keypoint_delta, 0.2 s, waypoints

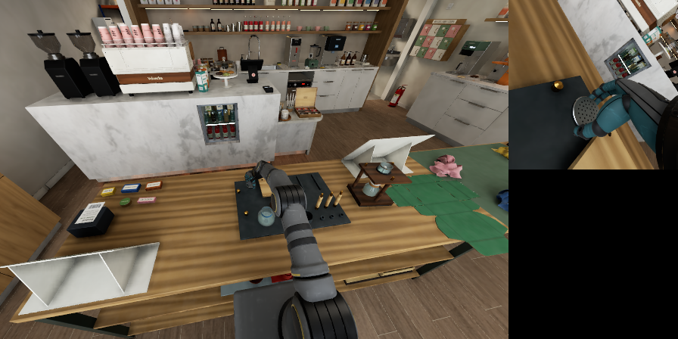R -20 701 677, 0 100 1, -52 -1 85, 52, tips 13 4 104, 20 68 105, 6 68 105. Base. Head -9 41. Camera 1571, 0 66 75, 100 0 0

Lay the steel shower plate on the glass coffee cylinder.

R500487501493500511508500486t501514499i499492499m500494499 B500500500 E501500
